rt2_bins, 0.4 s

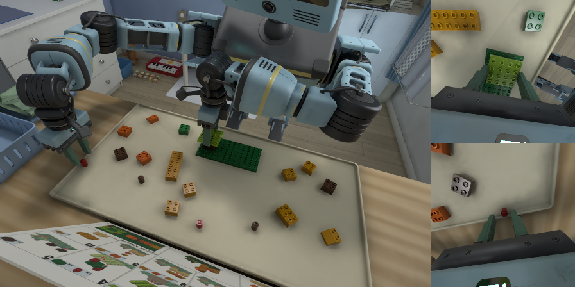R 604 -409 47, 0 0 -100, 100 0 0, 34. L 407 -101 67, -1 0 -100, -100 -1 1, 63. Base. Camera 888 47 552, -67 -18 -72, -32 94 6

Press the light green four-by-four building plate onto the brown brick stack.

0 128 128 128 128 128 128 177 127 128 125 128 128 128 132 128 128 128
